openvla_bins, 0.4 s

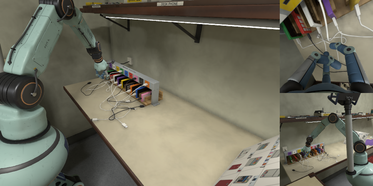R -257 -121 1175, 12 65 75, -29 75 -60, 28, tips 0 29 103, 16 9 147, -16 9 146. Base. Camera 536, 1 -89 -46

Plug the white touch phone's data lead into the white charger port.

128 152 140 128 129 133 50 128 128 128 128 128 128 128 128 128 128 128 128
